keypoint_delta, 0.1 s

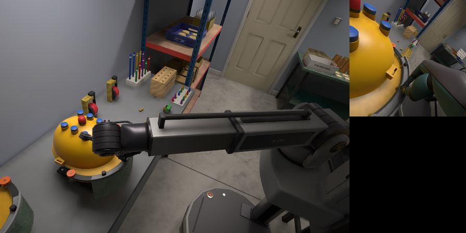R -74 583 425, -2 100 -3, 38 3 92, 0, tips 16 41 123, 17 54 120, 6 37 85, -8 31 76, -18 32 68. Base. Camera 782, 12 65 75, 98 -18 0

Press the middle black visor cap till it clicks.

R500504500499500496502500504t500511496i501494498m500498496r500499496l501500497 B500500500
